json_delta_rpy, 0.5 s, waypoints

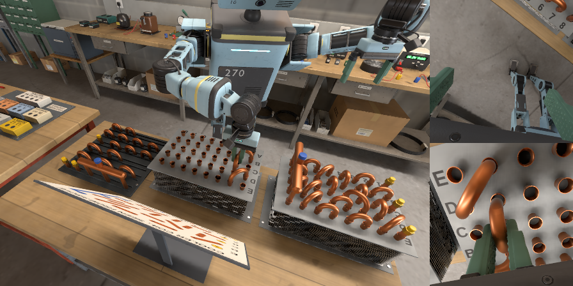R 554 -79 198, 0 0 -100, -37 -93 0, 14. L 409 332 440, 0 0 -100, 0 -100 0, 110. Base. Camera 1027 -200 705, -74 6 -67, 4 100 5

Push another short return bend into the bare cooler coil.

{"right": {"position": {"x": -2.0, "y": 0.1, "z": -16.0}, "rotation": {"roll": 0.1, "pitch": -0.1, "yaw": -0.2}, "grip": 0.00}, "left": {"position": {"x": 0.1, "y": -0.4, "z": 0.5}, "rotation": {"roll": -0.2, "pitch": -0.1, "yaw": 0.1}}, "base": {"forward": -0.1, "left": -0.2, "turn_left": 0.0}}
